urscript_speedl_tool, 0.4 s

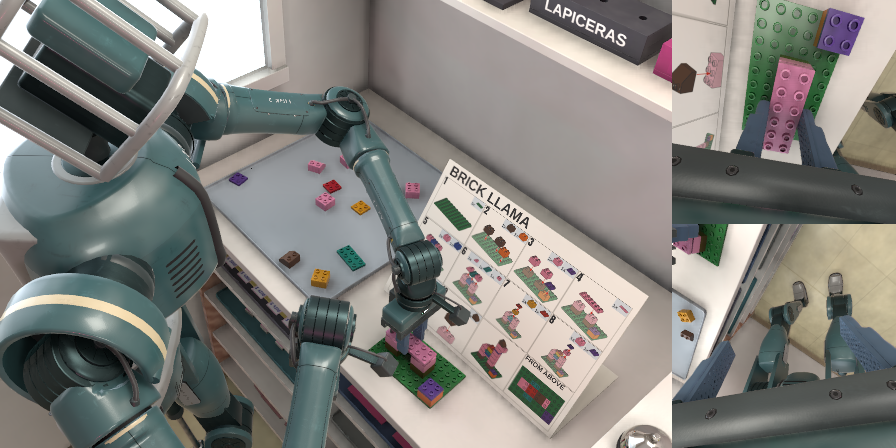R -29 905 585, -6 96 26, -8 26 -96, 110. L 125 1059 759, 1 100 0, -74 1 -67, 30. Base. Camera 1120, -1 71 71, 100 1 0

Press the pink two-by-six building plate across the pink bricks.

speedl(in_tool([0.000, 0.000, 0.000, 0.00, 0.00, 0.00]), a=5) # right
rq_move(0) # right
speedl(in_tool([-0.003, 0.000, 0.043, 0.00, 0.00, 0.00]), a=5) # left
rq_move(253) # left
set_base([0.000, 0.000, 0.000])
